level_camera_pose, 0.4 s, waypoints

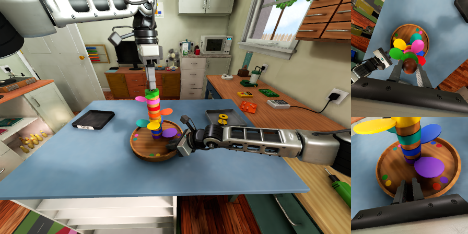R -23 398 343, -69 62 37, 47 0 88, 16. L -86 147 405, 0 100 -1, -35 0 94, 35. Base. Head 8 36. Camera 429, 0 59 81, 100 0 0
R494600336431562537547500588016 L479537351500600499465500594035 B500500500 E500500

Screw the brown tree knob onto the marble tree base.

R495603336432564536547500588016 L478539352500600500491500600027
